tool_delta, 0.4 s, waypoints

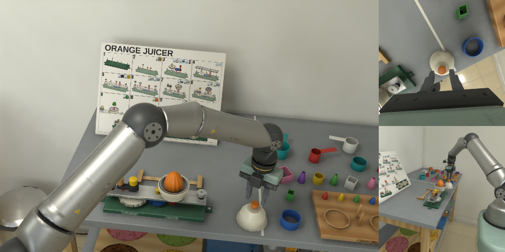R 245 892 883, 0 100 0, 87 0 -50, 36. Base. Camera 990, 3 59 81, 100 -5 0

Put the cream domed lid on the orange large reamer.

R501500525 B500500500
